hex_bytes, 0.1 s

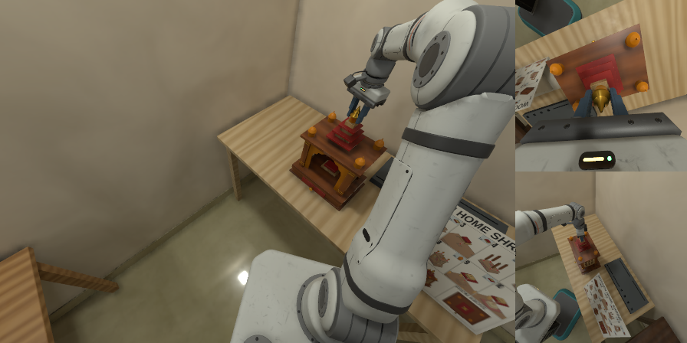R 333 444 561, 0 100 0, -45 0 89, 32. Base. Camera 819, 0 81 59, 100 0 0

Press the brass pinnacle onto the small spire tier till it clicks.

8008008007F97F77FF5DB800800800
